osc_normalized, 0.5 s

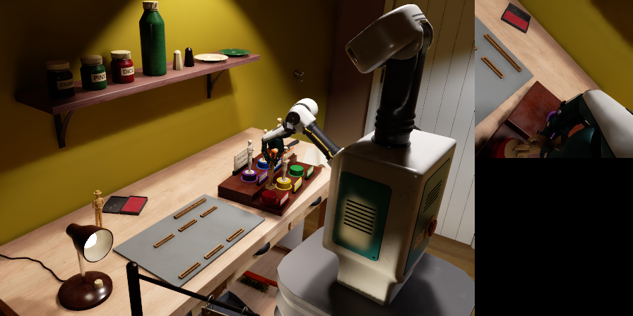R 520 -383 1069, -1 -3 -100, 97 25 -2, 6, tips 15 33 124, 24 55 125, 6 54 126, -10 43 56, -22 42 51. Base. Camera -246 709 1684, 59 -69 -42, -76 -65 2

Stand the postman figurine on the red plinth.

[0.011, 0.006, -0.113, -0.003, -0.002, 0.011, 1.00, 0.000, 0.000, 0.000, 0.002, -0.007, -0.007, 0.001, -0.002, -0.006, 0.000, 0.000, 0.000, 0.000, 0.000, 0.000, 0.000, 0.000, 0.000]
